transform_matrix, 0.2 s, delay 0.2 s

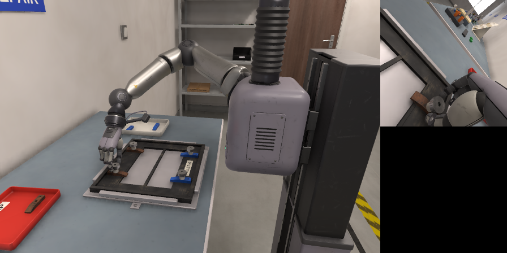R 457 -35 43, 0 0 -100, 7 100 0, 20, tips 13 17 104, 12 62 106, 5 36 62, -8 34 55. Base. Camera 124 589 458, 15 -91 -40, -99 -16 0
matrix: -0.998 0.070 -0.002 0.457 0.070 0.998 0.001 -0.035 0.002 0.000 -1.000 0.043; gripper: 0.020; thumb: 0.013 0.017 0.104; index: 0.012 0.062 0.106; middle: 0.005 0.036 0.062; ring: -0.008 0.034 0.055
base: 0.000 0.000 0.000

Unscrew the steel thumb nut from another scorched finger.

matrix: -1.000 0.022 -0.002 0.457 0.022 1.000 0.002 -0.034 0.002 0.002 -1.000 0.043; gripper: 0.011; thumb: 0.013 0.023 0.104; index: 0.012 0.056 0.105; middle: 0.005 0.037 0.062
